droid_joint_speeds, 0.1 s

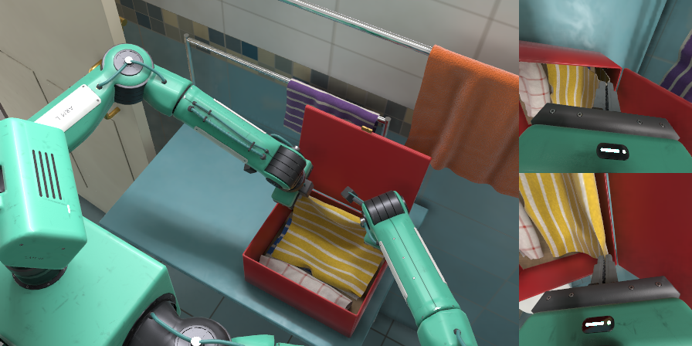R joints 79 65 -94 108 -115 64 -42, 607 -364 161, 37 1 -93, 93 3 37, 2. L joints 94 -4 -112 83 74 -69 5, 597 -142 160, 36 0 -93, 93 4 36, 2. Torso joints 690. Base. Camera -87 -480 1328, 48 31 -82, 53 -85 -1

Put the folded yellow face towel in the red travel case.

[-0.01, -0.02, 0.00, -0.04, 0.00, -0.02, -0.01, 1.00, -0.03, -0.01, -0.01, -0.05, -0.01, 0.02, -0.03, 1.00, 0.000, 0.000, 0.000, 0.00]
